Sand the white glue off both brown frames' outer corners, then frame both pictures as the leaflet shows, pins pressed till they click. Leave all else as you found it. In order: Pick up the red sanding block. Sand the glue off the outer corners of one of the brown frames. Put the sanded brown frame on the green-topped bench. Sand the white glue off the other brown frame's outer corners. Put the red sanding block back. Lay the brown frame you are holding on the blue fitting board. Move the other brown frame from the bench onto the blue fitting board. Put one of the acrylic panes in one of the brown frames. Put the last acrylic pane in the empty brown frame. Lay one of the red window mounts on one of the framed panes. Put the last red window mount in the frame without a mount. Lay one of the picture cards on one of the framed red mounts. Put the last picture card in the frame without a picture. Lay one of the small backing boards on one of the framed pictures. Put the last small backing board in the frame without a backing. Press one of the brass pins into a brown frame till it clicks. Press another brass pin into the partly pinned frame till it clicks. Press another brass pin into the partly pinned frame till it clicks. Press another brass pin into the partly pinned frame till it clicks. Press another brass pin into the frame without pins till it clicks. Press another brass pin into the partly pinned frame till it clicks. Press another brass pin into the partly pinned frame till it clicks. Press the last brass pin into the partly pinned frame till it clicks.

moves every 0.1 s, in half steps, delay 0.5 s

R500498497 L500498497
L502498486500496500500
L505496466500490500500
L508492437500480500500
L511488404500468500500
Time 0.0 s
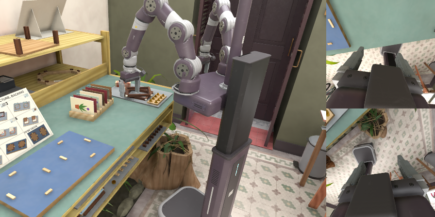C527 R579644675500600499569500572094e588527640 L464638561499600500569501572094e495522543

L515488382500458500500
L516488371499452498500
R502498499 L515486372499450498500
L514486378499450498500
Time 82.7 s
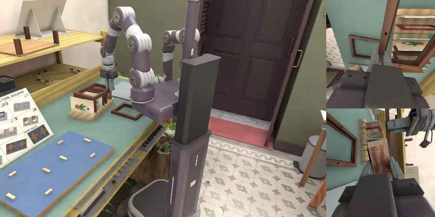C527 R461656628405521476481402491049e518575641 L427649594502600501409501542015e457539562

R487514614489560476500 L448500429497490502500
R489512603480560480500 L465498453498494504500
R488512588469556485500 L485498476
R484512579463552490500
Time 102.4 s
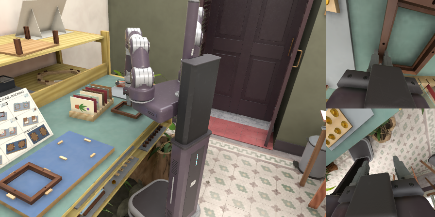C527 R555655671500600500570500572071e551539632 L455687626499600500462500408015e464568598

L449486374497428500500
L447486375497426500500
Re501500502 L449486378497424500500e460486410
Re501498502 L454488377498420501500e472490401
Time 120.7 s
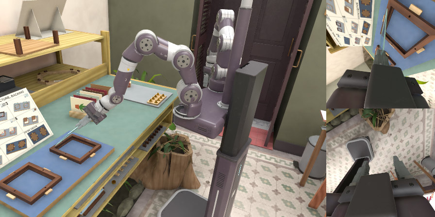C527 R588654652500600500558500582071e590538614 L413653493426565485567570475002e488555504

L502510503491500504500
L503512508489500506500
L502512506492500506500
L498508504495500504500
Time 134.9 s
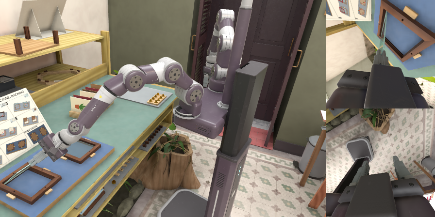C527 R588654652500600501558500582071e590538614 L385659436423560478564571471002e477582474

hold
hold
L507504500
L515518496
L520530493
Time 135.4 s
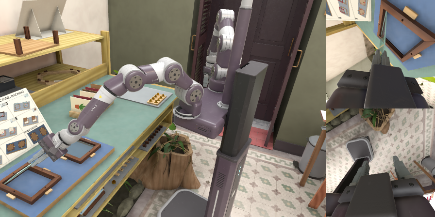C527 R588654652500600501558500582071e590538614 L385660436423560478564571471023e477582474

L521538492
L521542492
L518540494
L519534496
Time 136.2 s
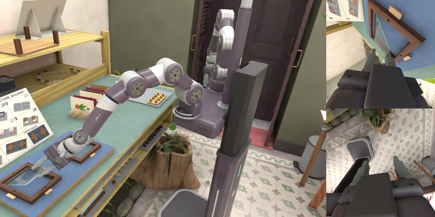C527 R588654652500600501558500582071e590538614 L390670434424561478564571471030e478588473

L523498491
L530490487
L540474483
L541458482
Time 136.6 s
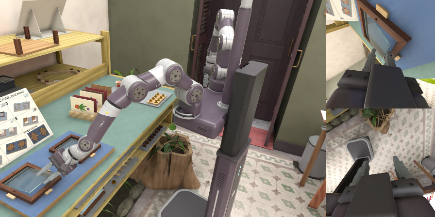C527 R588654652500600501558499582071e590538614 L394675432424561478564571471030e480592471

L538450484
L526460491
L512480496
hold
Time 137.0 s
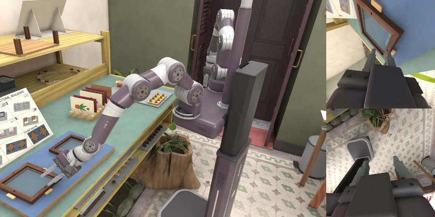C527 R588654652500600501558499582071e590538614 L400674430423560478564571470030e483590470

hold
hold
hold
L504498519507498502489
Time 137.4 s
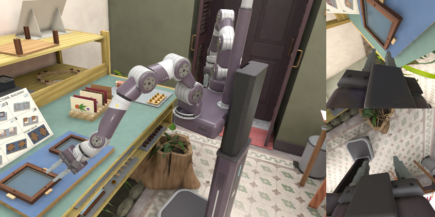C527 R588654652500600501558500582071e590538614 L407665427423560478564571471030e488581468

L506498545514494502500
L510500580524488502500
L514500606534484502500
L516500622540484500500
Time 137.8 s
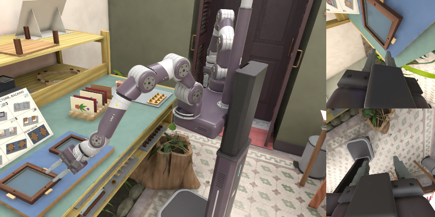C527 R588654652500600501558499582071e590538614 L407665427424561478564571471030e488580468

L518500631543482501500
L517502634544480502500
L516502635544482502500
L515502634544482502500
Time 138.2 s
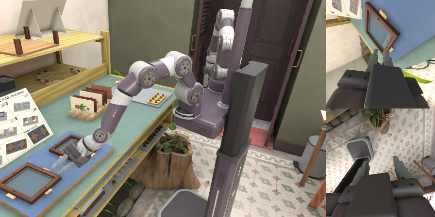C527 R588654652500600501558499582071e590538614 L408666439424562482565575485019e488577473

L517502634544482502500
L517502634544482502500
L516500632544482502500
L516500632544482502500
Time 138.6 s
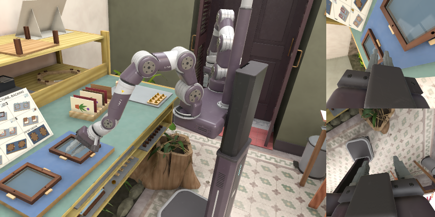C527 R588654652500600501558499582071e590538614 L411666467425565491563575518019e489571485

L515500634544482502500
L513498635544482502500
L515500634544482502500
L516500632545482504500
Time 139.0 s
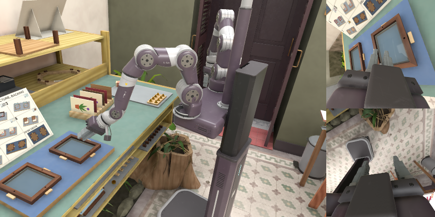C527 R588654652500600501558499582071e590538614 L414667496424565501557565550019e489568498

L515498634545482504500
L515498634545482504500
L515498634542484503500
L513498632537486503500
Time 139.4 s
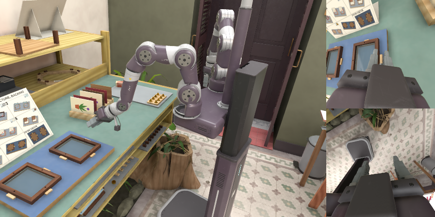C527 R588655652500600501558499582071e590538614 L417667525422562511547546576019e489568513

L511500626531488502500
L504504609521494502500
L493506588511498502500
L485506554
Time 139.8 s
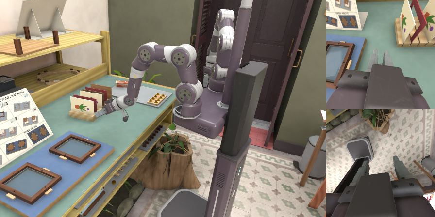C527 R588655652500600501558499582071e590538614 L420667554419555518534519592019e491571529

L483506528
L489502508
L497500500
hold
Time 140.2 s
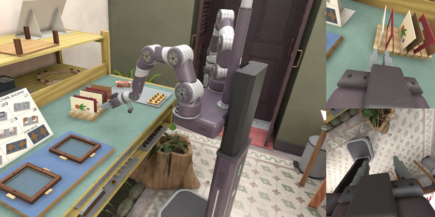C527 R588655652500600500557500582071e590538614 L422668580416550522526501597019e494577544

hold
hold
hold
L499498496
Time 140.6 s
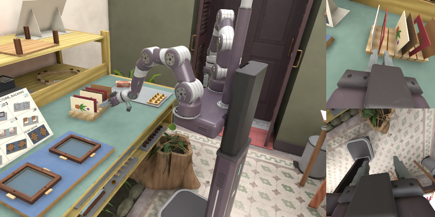C527 R588655652500600500558500582071e590538614 L419669585416550523526501596019e493581549

hold
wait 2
L487504500
L474508505
L460510510
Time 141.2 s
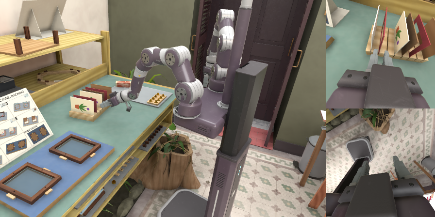C527 R588655652500600500558500582071e590538614 L419669585416550523526500596019e493581548

L453512510502500499500
L459510508
L474506505
L488502501
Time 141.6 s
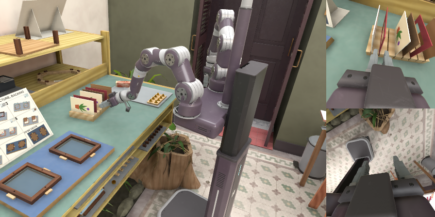C527 R588655652500600500558500582071e590538614 L417670585416550523526501596019e492582548

hold
hold
L502498499500500500481
hold
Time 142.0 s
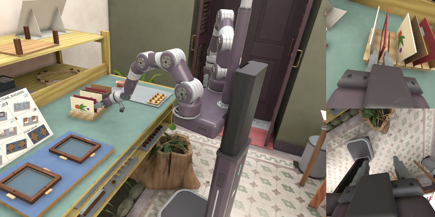C527 R588655652500600500557500582071e590538614 L407672588416550523526500597019e487587549

hold
hold
hold
hold
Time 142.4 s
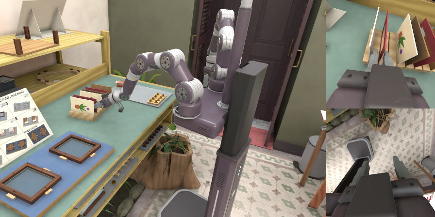C527 R588655652500600500558500582071e590538614 L407673588416550523526500596019e487588549

L500494497
L500486497
L502476496
L508468497
L526464491
L548462484
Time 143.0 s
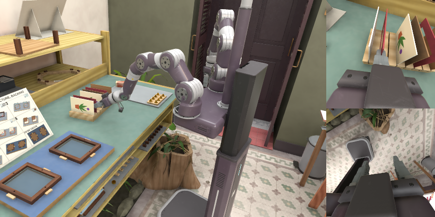C527 R588655652500600500558500582071e590538614 L407673588417550523526500596002e487588549

L579462476
L603466471
L618466467
L617468463498498501500
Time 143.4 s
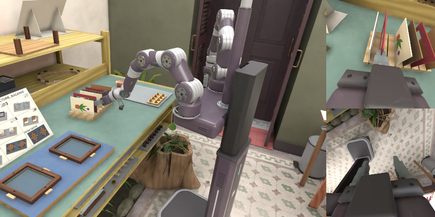C527 R588655652500600500558500582071e590538614 L408667588417550523526500596002e488584548

L603472454496500501500
L579476442490504500500
L535482419482508499500
L495488399473512497500
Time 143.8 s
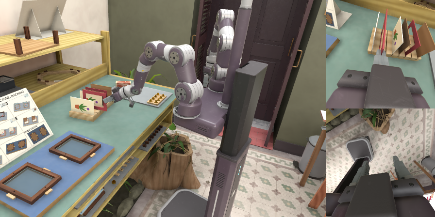C527 R588655652500600500558500582071e590538614 L427660582417550523527500596002e497573546

L465492386466516498500
L451494380463518497500
L445492376460518497500
L445492376462516499500
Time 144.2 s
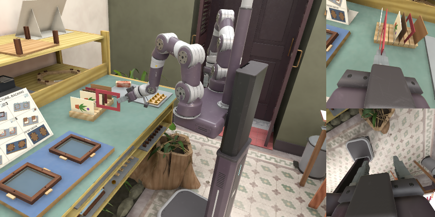C527 R589655652500600500558500582071e590538614 L447654572417551522529505596002e510562541

L444490375462518499500
L445490376460518497500
L443490376459518498500
L442492379460518500500
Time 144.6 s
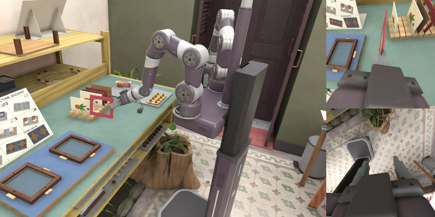C527 R588655652500600500558500582071e590538614 L439653547421558519541527587002e506556527

L441490377460518500500
L441490374459518498500
L443490376459518498500
L441490377459518498500
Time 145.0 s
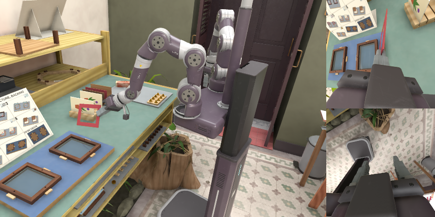C527 R588655652500600500558500582071e590538614 L427651521424564512553549569002e502553512

L440490375459518498500
L439490374457518499500
L440490375457518499500
L439490374457520499500
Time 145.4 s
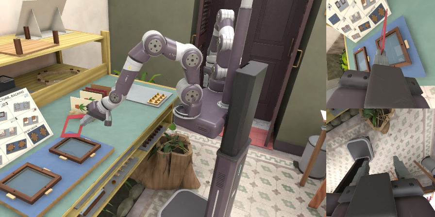C527 R588655652500600500558500582071e590538614 L414650494426567504562566543002e496554501

L440492375460518500500
L442496381466516501500
L452504399476510501500
L466512423484506502500
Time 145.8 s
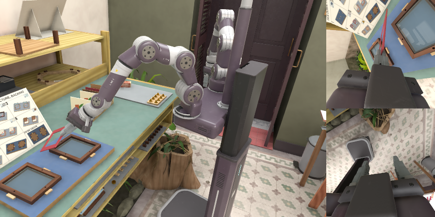C527 R588654652500600500558500582071e590538614 L402648468427568493567573512002e489558490

L479516455
L491514482496500501500
L498508497
hold
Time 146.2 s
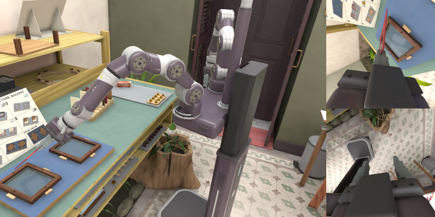C527 R588654652500600500558500582071e590538614 L390648443427566485568571484002e480565478

hold
hold
hold
hold
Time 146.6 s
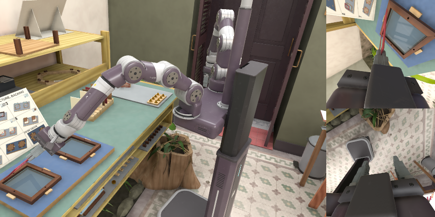C527 R588654652500600501558500582071e590538614 L386651434426565483568571479002e477573472

L504496502
hold
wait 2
L501508502498500501500
L501520504497500502500
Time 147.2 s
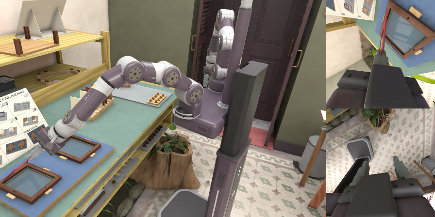C527 R588654652500600501558499582071e590538614 L386652434426565483568570479002e476573472

L501520504
L501512502
L499506496
L497500490
L499502496497500502500
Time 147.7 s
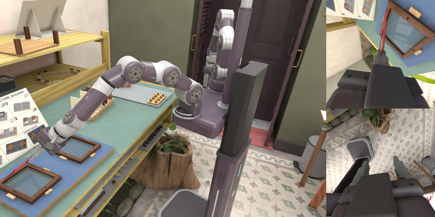C527 R588654652500600501558500582071e590538614 L386653435426565482568570479002e476574472

L501506504491500504500
L502508509489500506500
L503506508491500504500
L502504506
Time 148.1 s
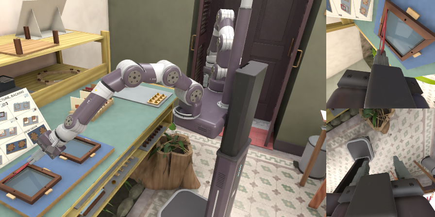C527 R588654652500600501558500582071e590538614 L385656435426565482567571478002e476577472

L498502504
hold
hold
hold
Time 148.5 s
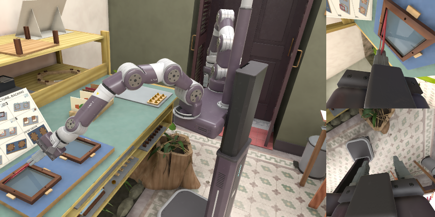C527 R588655652500600500558500582071e590538614 L385658435424562479565571474002e477581474

hold
L501500502500500500528
hold
hold
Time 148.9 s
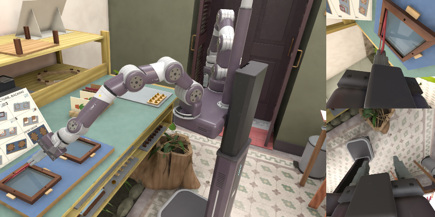C527 R588654652500600501557500582071e590538614 L385659436424561477565571473002e478582475

hold
L507504500
L515516496
L522530493
L524540492
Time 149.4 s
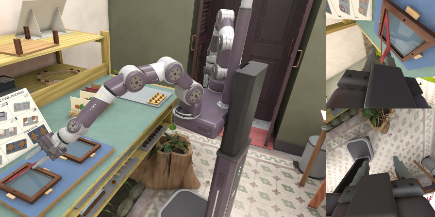C527 R588654652500600501558500582071e590538614 L384659436424561477565571473030e478583475

L522546493
L518544494
L518536494
L522526493
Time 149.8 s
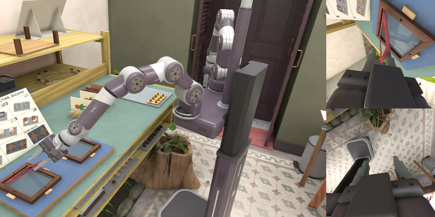C527 R588654652500600500558500582071e590538614 L386662435424561477565571473030e478584475

L524514492
L524504492
L522498493
L522498493
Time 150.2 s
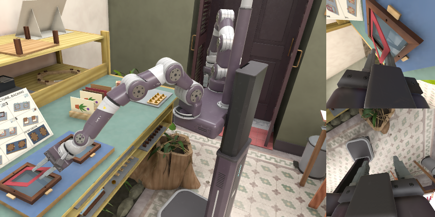C527 R588654652500600501558500582071e590538614 L390672434424561477565571473030e480591473

L529490489
L540476483
L542458483
L539450486
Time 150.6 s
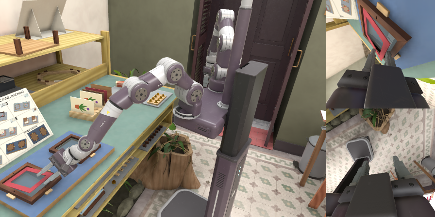C527 R588654652500600501558499582071e590538614 L395675432424561477565571473030e482593472

L527460490
hold
L502494499
hold
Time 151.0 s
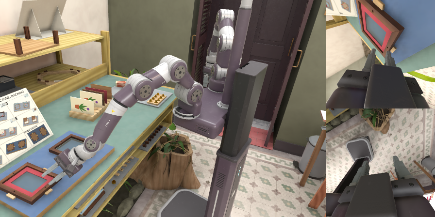C527 R588654652500600501558499582071e590538614 L402671429424561477565571473030e486589471

L501498502
L504498512503500500490
L507498532508496501500
L511498562516492501500
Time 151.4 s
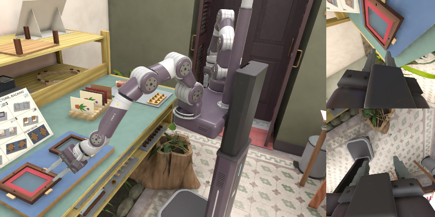C527 R588654652500600501558500582071e590538614 L406665427424561477565571473030e489582470

L515500594523490501500
L518500618531486502500
L521500632536484501500
L521500636537484503500
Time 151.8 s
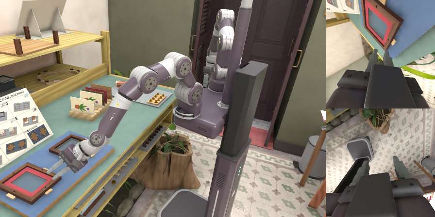C527 R588654652500600501558499582071e590538614 L407665429424561478565572474020e490581470

L521502636537486503500
L520502637537486503500
L520502637536486501500
L523502638537484500500
